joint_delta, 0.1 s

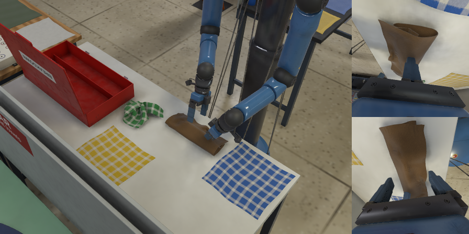R joints -35 -12 109 -4 -79 -57, 377 -26 82, 30 12 -95, -95 -2 -30, 93. L joints -6 -3 93 29 -87 -85, 416 75 54, 1 -48 -88, 100 1 0, 0. Torso joints 828. Base. Camera 1336 678 1305, -52 -45 -72, -68 74 3

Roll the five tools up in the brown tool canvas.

R539557451523419463500 L500500500500500500501 B500500500
